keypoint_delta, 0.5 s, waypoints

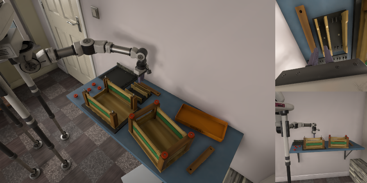R 30 781 909, 0 100 0, -66 0 -75, 20. Base. Camera 873, 0 70 71, 100 -1 0

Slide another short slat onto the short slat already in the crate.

R496560500503499499503499500
